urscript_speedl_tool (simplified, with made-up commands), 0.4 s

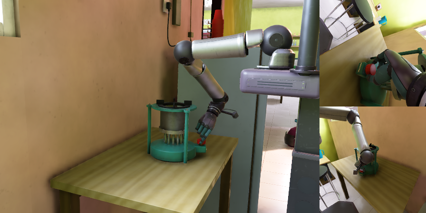R 207 394 1296, -41 91 5, -23 -5 -97, 20, tips 15 21 124, 15 70 125, 7 44 69, -10 40 61, -21 39 55. Base. Camera 470, 0 18 98, 100 -2 0

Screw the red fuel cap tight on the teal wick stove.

speedl(in_tool([-0.003, 0.002, 0.002, 0.40, 0.30, 1.21]), a=5)
rq_move(240)
set_thumb([0.000, 0.000, 0.000])
set_index([0.000, 0.000, 0.000])
set_middle([0.000, 0.000, -0.010])
set_ring([0.000, 0.001, -0.007])
set_little([-0.001, 0.000, -0.005])
set_base([0.000, 0.000, 0.000])
